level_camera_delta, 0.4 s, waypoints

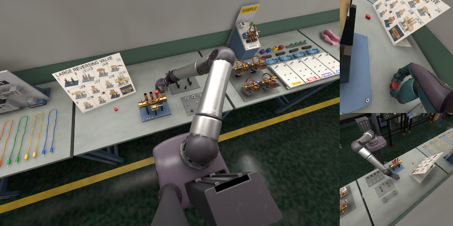R -72 812 616, -1 100 -1, -92 0 39, 15, tips 16 31 124, 24 61 125, 6 60 125, -10 41 59, -21 40 53. Base. Camera 823, 0 89 46, 100 0 0

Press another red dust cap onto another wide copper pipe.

R498430492500502500485t502525490i498487495m500487494r500502497l500502497 B500500500
